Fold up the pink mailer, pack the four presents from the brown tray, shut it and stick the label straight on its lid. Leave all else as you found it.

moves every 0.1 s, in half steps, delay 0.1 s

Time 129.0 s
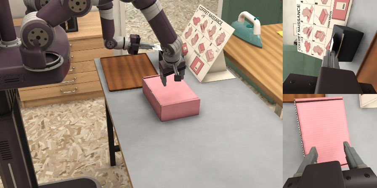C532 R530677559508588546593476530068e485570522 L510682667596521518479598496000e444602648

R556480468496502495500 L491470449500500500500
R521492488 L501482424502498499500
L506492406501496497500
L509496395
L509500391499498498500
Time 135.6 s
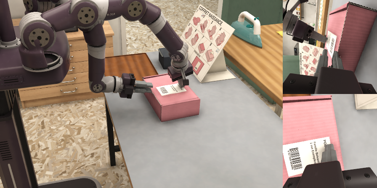C532 R539691573512589544592474529000e487588532 L505687564596523518477597497014e449605553

L479504517499550512500
L478506515499548512500
L480510514500542509500
L486518509499532507500
L496532502499518503500
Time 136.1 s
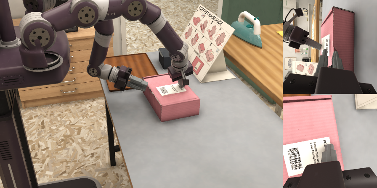C532 R539691573512589543592474529000e487588532 L500688568592533479468594508014e458602576

L505542497498508501500
L509532500
L510516502
L508504503
hold
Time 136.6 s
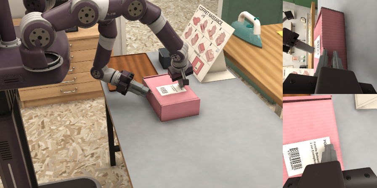C532 R539691573512589543592474529000e487588532 L502696568590534471468594510015e459609582

hold
R496502500
R479504494
R462504490
R450506484
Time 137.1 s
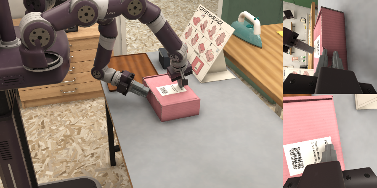C532 R537691573513589544592473528000e487587532 L502696568590534471468594510015e459609582

R447506481
R447506481
R447506483
R447506483497498504500
R447506481
